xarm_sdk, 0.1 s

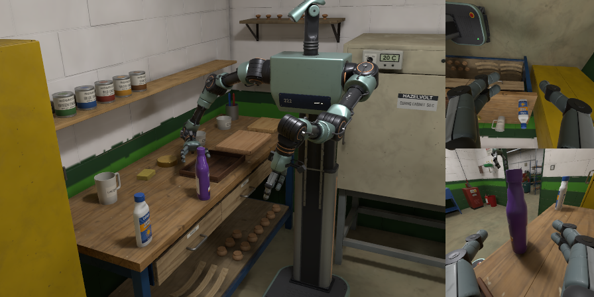R 194 -529 161, 74 64 -21, 65 -76 0, 108, tips 0 -63 145, 12 62 147, -12 62 147. L 666 59 307, 2 -29 -96, 100 1 1, 66, tips 0 42 146, 12 -41 147, -12 -41 147. Camera 1876 536 947, -82 -45 -35, -46 89 -4
right.set_servo_cartesian([193.9, -528.6, 161.3, -179.5, -78.1, 40.1])
right.set_gripper_position(728)
right.move_thumb(0.0, -63.4, 145.4)
right.move_index(11.5, 61.7, 146.8)
right.move_middle(-11.5, 61.7, 146.8)
left.set_servo_cartesian([666.1, 59.1, 307.3, 179.2, 16.8, 90.6])
left.set_gripper_position(442)
left.move_thumb(0.0, 41.9, 145.8)
left.move_index(11.5, -40.7, 146.6)
left.move_middle(-11.5, -40.7, 146.6)

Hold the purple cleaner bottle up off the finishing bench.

right.set_servo_cartesian([201.2, -521.9, 156.9, -179.5, -78.1, 40.2])
right.set_gripper_position(656)
right.move_thumb(0.0, -56.4, 145.4)
right.move_index(11.5, 57.7, 146.8)
right.move_middle(-11.5, 57.7, 146.8)
left.set_servo_cartesian([666.4, 58.9, 307.2, 179.2, 16.8, 90.6])
left.set_gripper_position(439)
left.move_thumb(0.0, 41.7, 145.8)
left.move_index(11.5, -40.8, 146.7)
left.move_middle(-11.5, -40.8, 146.7)
